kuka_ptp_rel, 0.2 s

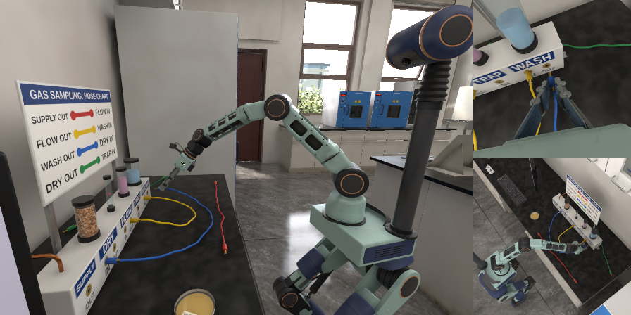R joints 31 42 -7 78 42 30 -55, 683 -372 77, 62 -12 -77, -19 -98 0, 14. Torso joints 214. Base. Camera 619 618 456, -26 -93 -25, -96 26 2

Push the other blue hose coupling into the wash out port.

PTP_REL {A1 0.49, A2 3.09, A3 0.71, A4 -4.03, A5 0.31, A6 2.15, A7 -2.12}
GRIP(0.2)
